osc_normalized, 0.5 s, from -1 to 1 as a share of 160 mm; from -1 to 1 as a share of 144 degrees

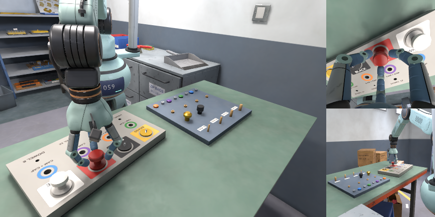R 559 -238 68, 1 -1 -100, -64 -77 0, 42, tips 0 -29 146, 25 14 147, -25 15 146. Base. Camera 922 -316 383, -70 53 -47, 59 81 4

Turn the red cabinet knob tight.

[0.000, 0.000, -0.001, 0.000, 0.004, 0.434, 0.39, 0.000, 0.000, 0.000, 0.005, 0.007, 0.001, 0.000, 0.000, 0.000, 0.000, 0.000, 0.000]
